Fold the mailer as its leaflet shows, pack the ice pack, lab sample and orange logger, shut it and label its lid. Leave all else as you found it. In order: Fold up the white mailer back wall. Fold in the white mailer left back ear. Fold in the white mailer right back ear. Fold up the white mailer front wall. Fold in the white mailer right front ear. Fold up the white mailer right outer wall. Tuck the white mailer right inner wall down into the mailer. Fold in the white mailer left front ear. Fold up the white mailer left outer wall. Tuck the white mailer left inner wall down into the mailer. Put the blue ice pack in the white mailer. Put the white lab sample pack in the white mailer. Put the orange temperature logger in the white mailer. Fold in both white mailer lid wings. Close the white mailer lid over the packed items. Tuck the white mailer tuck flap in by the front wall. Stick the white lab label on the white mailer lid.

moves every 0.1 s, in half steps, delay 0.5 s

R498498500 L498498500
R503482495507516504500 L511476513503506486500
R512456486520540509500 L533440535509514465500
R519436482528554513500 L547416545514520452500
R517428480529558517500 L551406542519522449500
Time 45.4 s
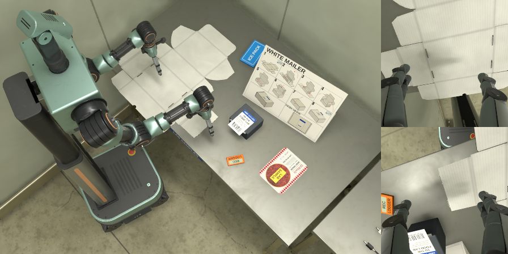C567 R496939444500600500452500588126t500425646i512574647m488574647e428885403 L435930519500600500548500412126t500575645i512426647m488426647e368889480

R519424480531558518500 L551404535523522448500
R519424482531560516500 L551404533525522449500
R516426484531558516500 L538430522518516461500
R516424484533558516500 L516468510509506482500
R516426484533556515500 L500494500
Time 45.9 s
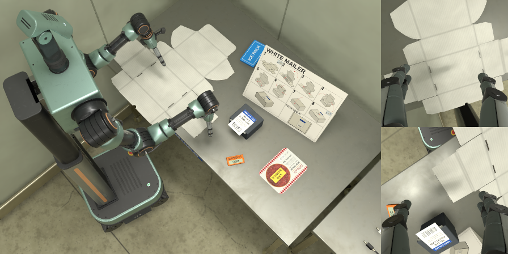C567 R499929442495599516480484597126t500425646i512574647m488574647e432886396 L444917527526597506537495407126t500575645i512426647m488426647e364890486

R518426486533558515500
R511446490524544512500
R503476497
hold
R500498502500500500500
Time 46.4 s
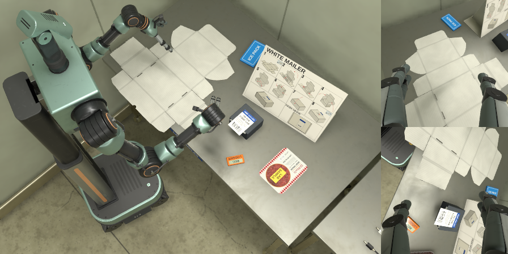C567 R505909438499589546536458583126t500425646i512574647m488574647e441885375 L454900533556582514524500403126t500575645i512426647m488426647e358890494

hold
hold
hold
hold
R497498497 L496496499
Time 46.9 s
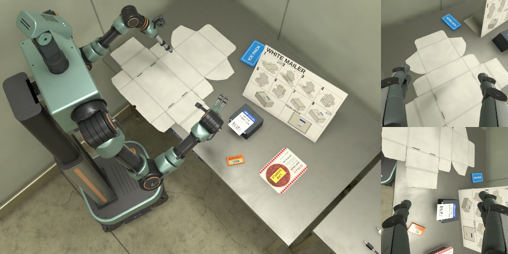C567 R507900436506582557557451565126t500425646i512574647m488574647e443882362 L454900533556582514524500403126t500575645i512426647m488426647e358890494

hold
hold
hold
B498499506
B491496520
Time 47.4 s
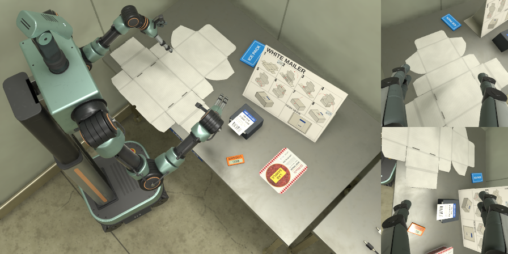C567 R507900436506582557557451565126t500425646i512574647m488574647e443882362 L454900533556582514524500403126t500575645i512426647m488426647e358890494

L496498499 B483491537
B477487552
B474485559
B473486559
B476488552
B483491539
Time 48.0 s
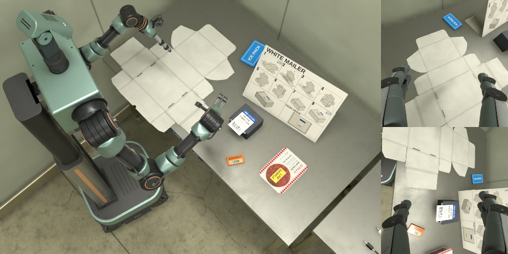C567 R506900439504582557556451567126t500425646i512574647m488574647e443882362 L451900534555582515527500404126t500575645i512426647m488426647e355890493

B492495522
hold
hold
hold
hold
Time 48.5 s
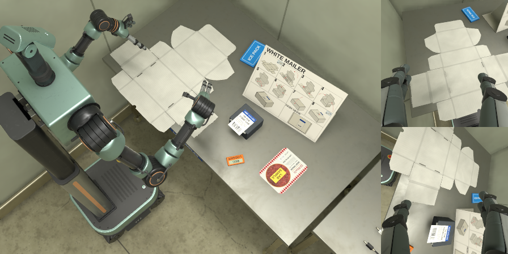C567 R491899452493582557541450577126t500425646i512574647m488574647e446882365 L417899534551582526545500411126t500575645i512426647m488426647e334890476

hold
hold
hold
hold
hold
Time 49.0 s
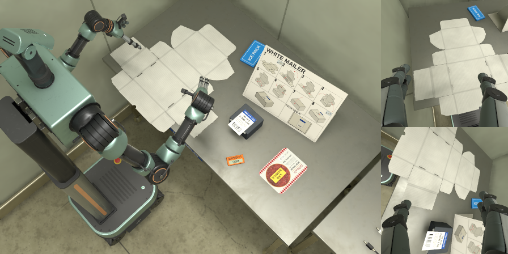C567 R490900457490582556538451578126t500425646i512574647m488574647e447882367 L413900536550582528549500413126t500575645i512426647m488426647e331890473

hold
R497500497 L497502497
R497510497e500514502 L497512497e500514500
R499526498e501530502 L498524500e503528503
R498538500e501540502 L498536500e501538502
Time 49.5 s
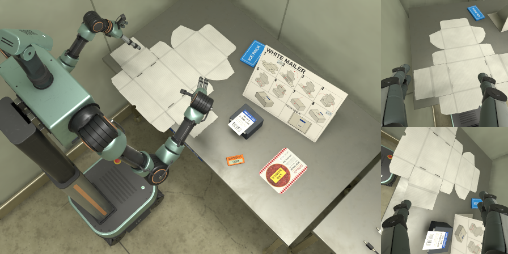C567 R490900456491582556538451578126t500425646i512574647m488574647e447882367 L412900535550582528549500413126t500575645i512426647m488426647e331890473

R500546500e498542501 L498546500e499542498
R498550500e496544501 L498550500e499542496
R496544499e498542501 L498544500e500542498
R497538497e500542502 L499540498e502542500
R499536498e501540502 L499536498e502540500
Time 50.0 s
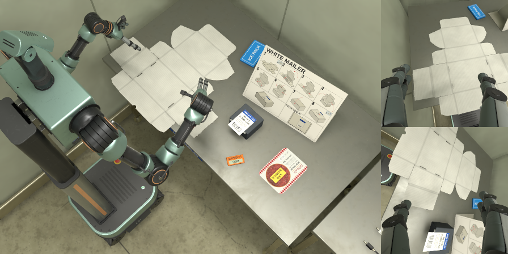C567 R489903456491582556538451578126t500425646i512574647m488574647e447885367 L412903535550582528549500413126t500575645i512426647m488426647e330893473

R498538500e501540502 L498538500e501540502
R498538500e501542504 L498538500e501540502
R498540500e501542502 L498540500e502542500
R498540500e501542502 L498540500e502542500
R499540498e500542502 L498542500e502542500
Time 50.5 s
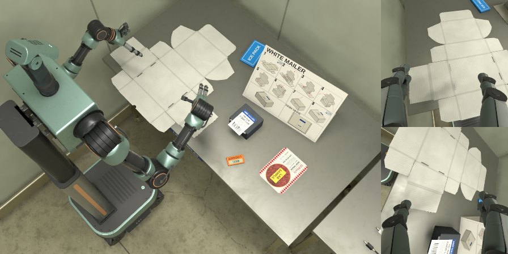C567 R489916456491582557538451578126t500425646i512574647m488574647e447897366 L412916535550582528549500413126t500575645i512426647m488426647e330904472

R499538498e501540502 L498538500e501540502
R498534500e501540502 L498534500e503540503
R498528500e505538503 L498526500e505540505
R498516500e505528503 L498516500e505528505
hold
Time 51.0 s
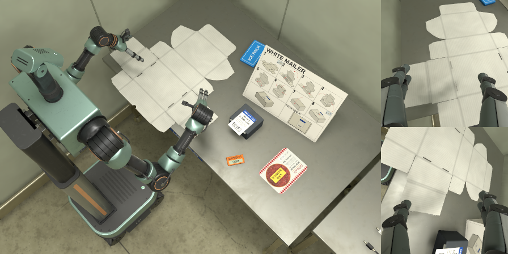C567 R490927456491582556538451578126t500425646i512574647m488574647e446908367 L412927535550582528549500413126t500575645i512426647m488426647e330916472

hold
hold
hold
hold
R496504517496520516500 L525514523484494492500t500492500i500508500m500508500
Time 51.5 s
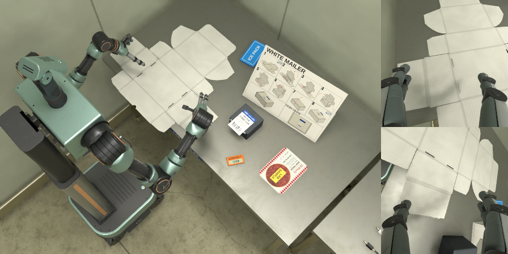C567 R490936456491582556538451578126t500425646i512574647m488574647e447918367 L412936535550582528549500413126t500575645i512426647m488426647e330926473

R493508535492540533500 L554528548469488484500t500492502i500502501m500502501
R491510545490546541500 L563534563463486483500t500489503i500508502m500508502
R491512545490546541500 L563534563462484480500t500498499i500504499m500504499
R490510541490546539500 L562530559462484480500i500502499m500502499
R490510539490548539500 L557526553466484481500t500501498i500501499m500501499
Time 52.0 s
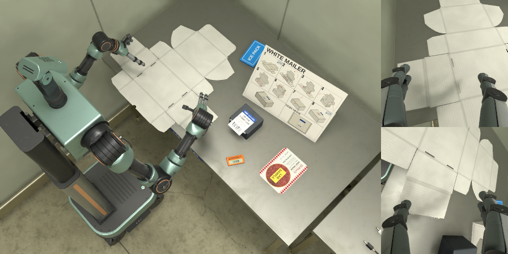C567 R490936456491582556538451578126t500425646i512574647m488574647e447918367 L412936535550582528549500413126t500575645i512426647m488426647e330926473

R492510539491548537500 L533514531481490487500t500498499i500502499m500502499
R492510539490548539500 L510504511493496494500t500492502i500508501m500508501
R490510541492548539500 Lt500499500i500502500m500502500
R492510539492546539500 Lt500494501i500505501m500505501
R492510539490546539500 Lt500503499i500498499m500498499
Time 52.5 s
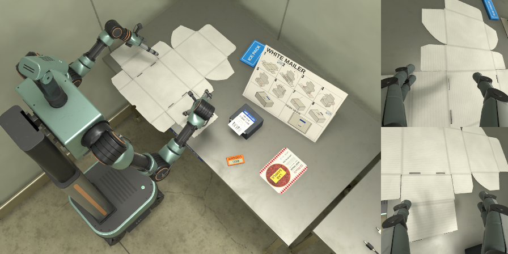C567 R488939467484582555579478557126t500425646i512574647m488574647e445919382 L429945550560579508557464426114t500566646i512435647m488435647e339920492

R492510541490546539500 L500498498
R492510541491546537500
R494508533492540533500
R495504519497526522500
R496502507500512510500
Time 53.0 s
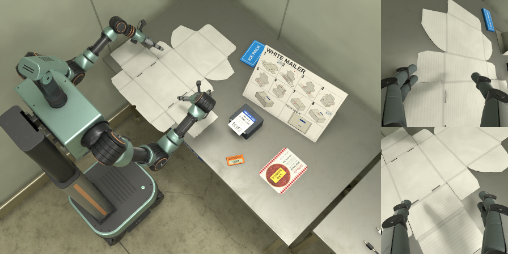C567 R486942478478580556598515516126t500425646i512574647m488574647e443918393 L434947554564576503558454432105t500561646i512439647m488439647e342917496

R498498501500504502500
hold
hold
hold
hold
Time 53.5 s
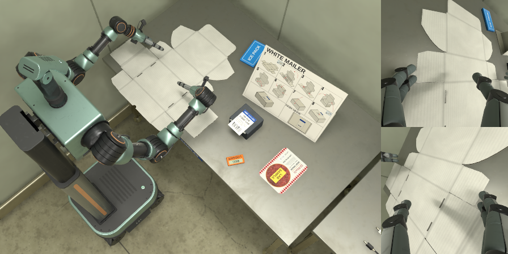C567 R484945488475577559587545479126t500425646i512574647m488574647e442916400 L434947554564576503558454432110t500564646i512437646m488437646e342917496

R499522496 L500520498
R499542496 L500540498
R499540496 L499540496500500502500
R497528495 L497526495
R489514487 L491512485
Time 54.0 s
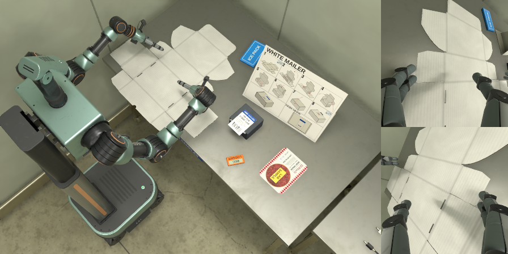C567 R484945489475577559586545477126t500425646i512574647m488574647e442916400 L434947554564576503558454432110t500564646i512437646m488437646e342917496

R479510476502500500500 L484510471498502500500
R472510454502498500500 L479508452496502499500
R473510434502498500500 L473506434492504498500m500497500
R481510421504498501500m500501500 L478504422489506495500m500496500
R490510417506496500500m500502499 L487504419487508495500
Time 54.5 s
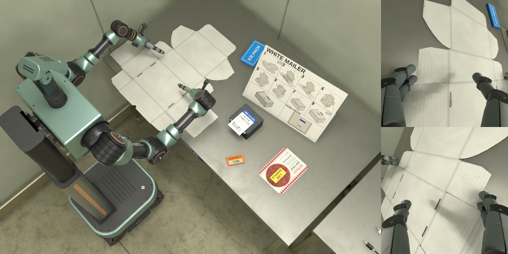C567 R484952488476577559587545478126t500425646i512574647m488573647e441917399 L434954554564577504558455432109t500564646i512437646m488439646e342918494

R503510420508496500500 L503504422485510494500
R516510419509496498500m500505498 L513504425483512496500m500497500
R526510422509496496500 L522504427481514495500
R531512425510496494500m500507498 L528504431479514495500m500499501
R532512428512494493500m500508497 L531506435477514494500m500500501
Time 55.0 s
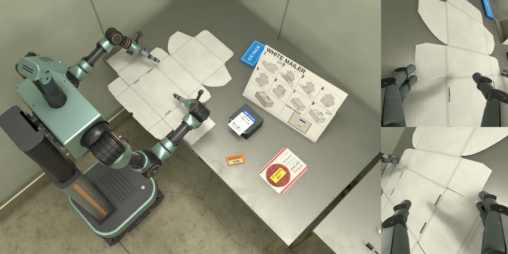C567 R479953474478575562589541481126t500425646i512574647m488571648e436922386 L429953539566575499554452431110t500564646i512437646m488438646e335922486

R533512434512496493500m500509497 L532506440477516494500m500501501
R528512445510498494500 L527508449478514497500m500502501
R523508458505498495500m500508497 L522504462482512498500
R517488480m500506497 L515486483
R511466499504498501500 L510466502491502494500
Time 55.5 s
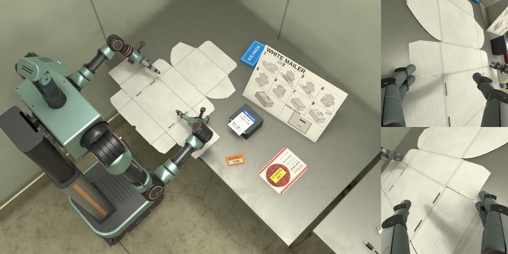C567 R484954454480571568593536490126t500425646i512574647m488571648e440920360 L433951521567572483544442431112t500565646i512437646m488434646e337924478

R491464510520492486500m500501499 L498460518489500477500
R466478512536484470500m500496502 L482470522485500459500
R448488512545480462500 L473476524483500451500
R438494516545480462500m500496502 L475478527484500449500
R423500520536484470500 L479480528484500449500
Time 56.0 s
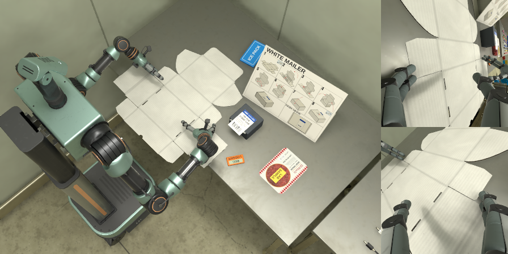C567 R491953444483567572595530495126t500425646i512574647m488578645e445913345 L439949512566568468537434434111t500565646i512437646m488436647e344924476

R410508523526488480500 L483482527485498453500
R407524518513494489500 L489488518489498470500
R419538511
R447530505 L499496498
R477516500
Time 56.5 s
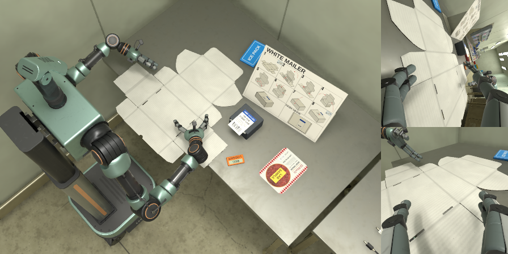C567 R480948449486544589599501515126t500425645i512574647m488575647e437913338 L435941519585534461508417444111t500565646i512437646m488437647e331923484

R494504499
hold
hold
hold
hold
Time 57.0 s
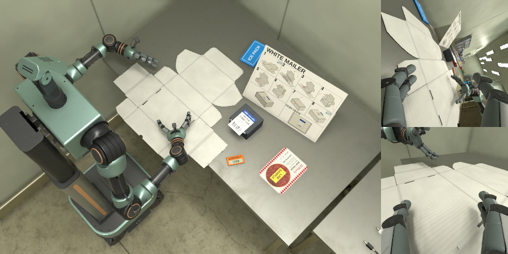C567 R460954453486537592598492518126t500425645i512574647m488574647e417919340 L434939522590516460493414450111t500565646i512437646m488437647e327922487

hold
R500500500
hold
R498498500
hold
R498498500
R498502500
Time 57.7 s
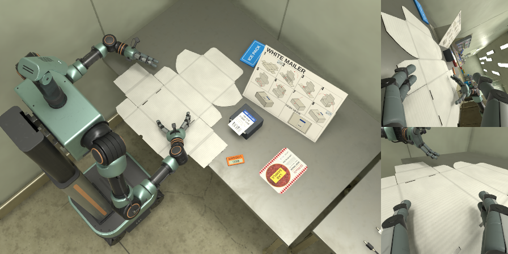C567 R460955453486538591598492518126t500425645i512574647m488574647e416919341 L434939522590516460493414450111t500565646i512437646m488437647e327922487

R497518505502498500500 L498498500
R498532510
R498532508 L496498501
R498524501501500496500
R497510497509500488500 L496498501
R495506495520500476500 L498498501500498498500
R496506493526500469500
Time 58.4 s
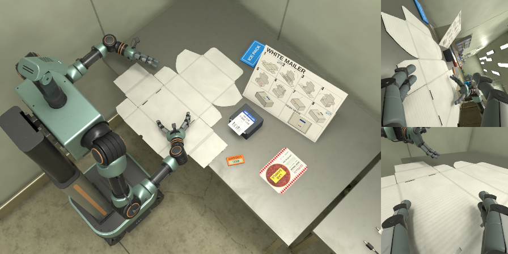C567 R460957453485537592598492519126t500425645i512574647m488574647e416920342 L434939522590516460493414450111t500565646i512437646m488437647e327922487

R496506493527500467500 L498498501
R495506495525502467500m500499500 L497498503
R495506495523502467500 L502500500
R499508498514502477500t500501501 L521498481
Rm500499500 L541494461
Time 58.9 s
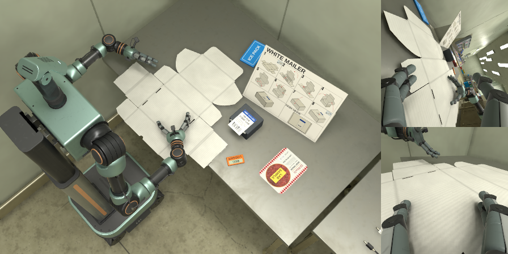C567 R460960454487530594597484518126t500424645i512574647m488574647e414921345 L433938523591515460493414450111t500565646i512437646m488437647e327922487

L536482455
Rt500501500 L518468461500502502500
L499456473498506501500
L488446481498508500500
L491446477496510499500
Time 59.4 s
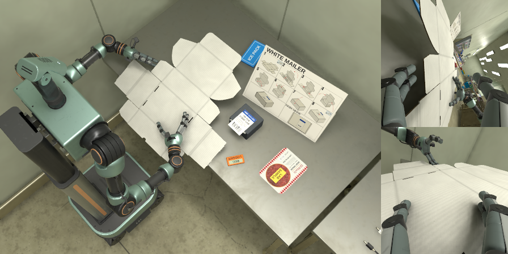C567 R458958453491511599591461513126t500425645i512574647m488575646e411921345 L434938521591515461493414450111t500565646i512437646m488437647e328922486

R504512501m500498501 L500448469496512499500i500502501m500502500
L514454462496512499500m500503500
L525464459496512501500m500504500
L535478457496512501500m500504500
Rm500497501 L541494459496512499500m500504501
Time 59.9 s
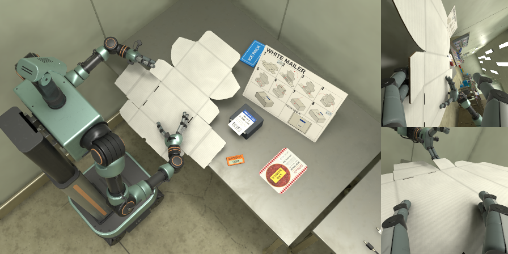C567 R458958453491511599591460513126t500425645i512574647m488575646e411921345 L437929512589515458492413451112t500565646i512436646m488435647e329924481

L546508464496512499500i500499500m500504501
L548520471496512499500
L541528483498508500500
L533534492500504502500
L525536498
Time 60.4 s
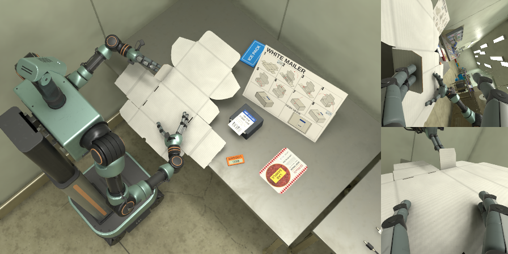C567 R458958453491511599591460513126t500425645i512574647m488575646e411921345 L441918501584514448487412455111t500565646i512438647m488436646e336924478

Rm500498502 L520534503500500500500m500499500
Rt500502501 L514524503m500498500
L503506503m500497500
L480474507m500496499
L455450514
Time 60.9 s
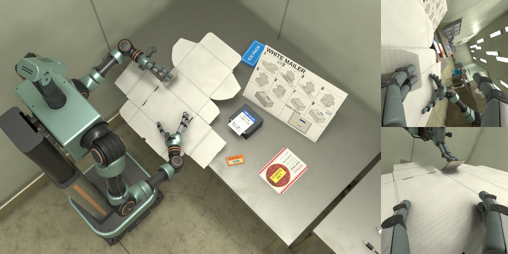C567 R458958453491511599591461513126t500424645i512574647m488574646e411921345 L452924494579512441483411458109t500565646i512437647m488440647e349923474

Rm500498500 L445462530502494500500m500497499
L445490546504486501500m500497500
L463524549502480499500m500499500
L483548545501476494500m500501500
L508562533500480494500
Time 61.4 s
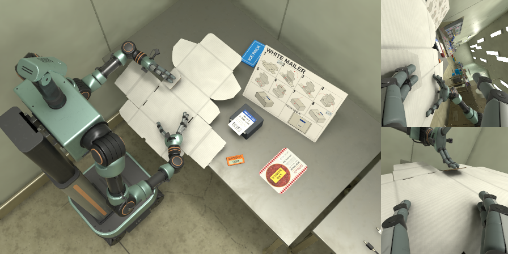C567 R458958453491511599591461513126t500424645i512574647m488574647e411921345 L453926495579512441483411458109t500564646i512437647m488439647e349923475

Rm500497500 L526560519500488494500
L542546496499494496500
L552532474
Rt500503501 L558524459
L556520458
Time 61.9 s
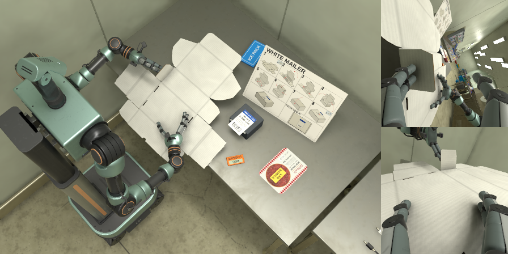C567 R458958453491511599591461513126t500425646i512574647m488574647e411921345 L442926505587513452488412454111t500564646i512437647m488436646e335925478

Rm500498502 L533514475
L510504494
hold
hold
L502502500
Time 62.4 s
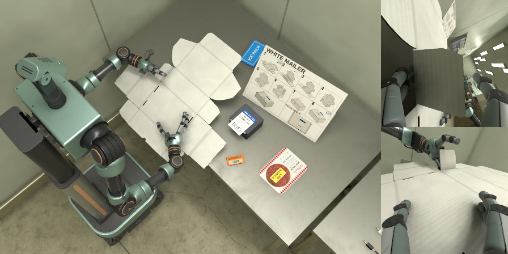C567 R458958453491511599591460513126t500425645i512574647m488574646e411921345 L453938503590509457487412454110t500564646i512437647m488437646e344924473

hold
R504512501498504493500 L497500497508504494500
R503512503495502495500 L486498488522514485500
R505512503492502498500 L481498485532524479500
R505514503489502501500 L483498485536526478500i500501500
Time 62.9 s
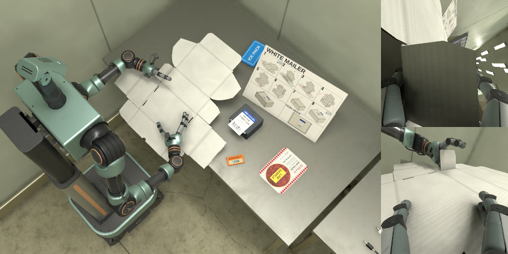C567 R458958453491511599591461513126t500425645i512574647m488574647e411921345 L457939499590510457488412454110t500564646i512437647m488437646e347924471

R505514503486502505500 L485500486536526478500
R505516503485502509500 L486504488538528479500i500504501
R507518504484502513500m500496501 L488512491540526481500i500506501
R507522504480500514500 L490526491541526483500i500508502
R507524504477500517500t500501500 L491534494543526484500i500509502
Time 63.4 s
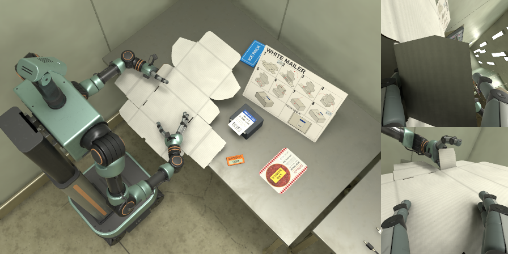C567 R458958453491513599592462513126t500425645i512574647m488574647e411921345 L455939497586508450475421444111t500564646i512435646m488437646e347924472

R507524504476500521500m500495502 L493538494545526486500i500510503
R506524501478498521500 L495538495545524486500i500511503
R504524501479498519500m500494502 L496538493547524487500i500511504
R504524499482498514500 L496530491545522486500
Rt500500501m500493503 L493516486541516485500i500510503
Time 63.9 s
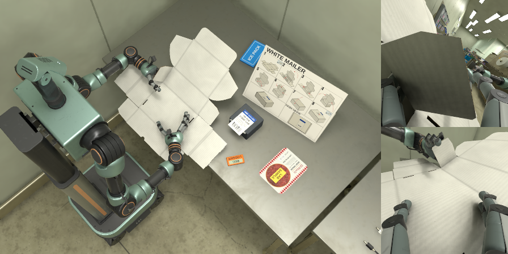C567 R459959454490522597595472516126t500426646i512574647m488576646e411921344 L450943493574513434447451431113t500565646i512432645m488437646e351921479

L488506483539512483500i500507502
R497514495 L486502480540510481500
L488506481533508482500i500504501
Rt500501500 L492514484524504485500i500503501
L497522489516502492500i500502501
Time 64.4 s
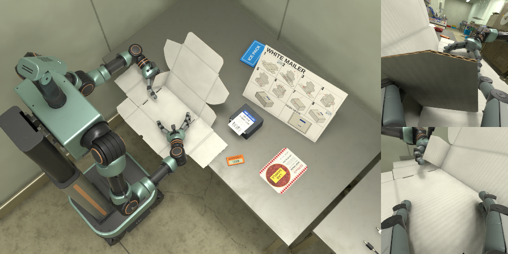C567 R460961455486536592598490519126t500425645i512574647m488575646e414921345 L448954493561531427427486433110t500565646i512438647m488437646e355919482

L498528491i500501501
L500524492i500501501
L500520494i500501500
L500520494i500501500
hold
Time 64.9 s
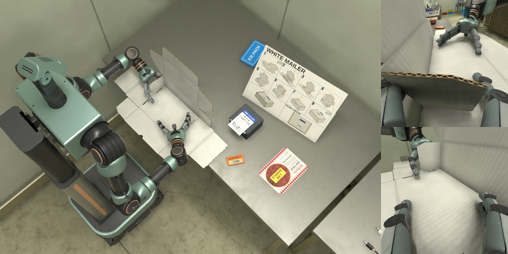C567 R460961455485536592598492519126t500425646i512574647m488574646e415921346 L444957491562541434423517438108t500564646i512441647m488437646e350922476

hold
Rt500499500 Li500501500
R501498494t500508500i500492500m500491500
R507472487t500511500i500488500m500488500
R529454468500498498500t500511499i500489499m500489499
